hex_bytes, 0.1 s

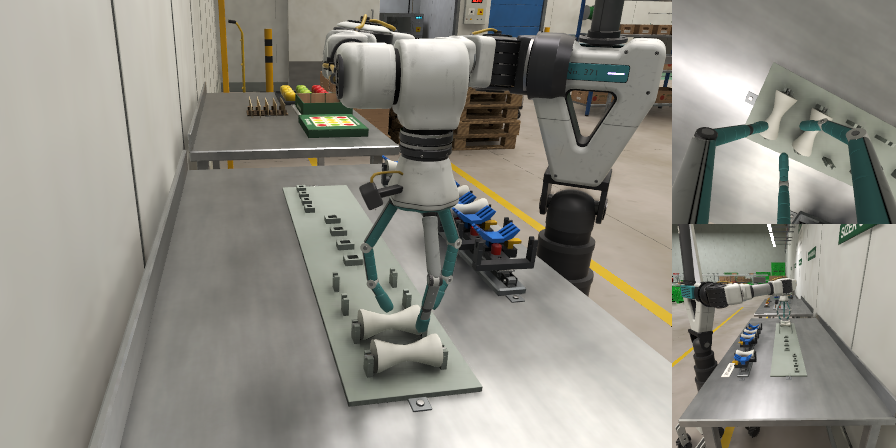R 107 355 609, 1 100 1, -13 0 99, 55, tips 0 -34 200, 30 17 200, -29 16 200. Base. Camera 438, 1 37 93, 100 -2 0

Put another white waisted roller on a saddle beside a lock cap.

80C7F48097FE7FE7EEB03800800800800800800800800800800800800
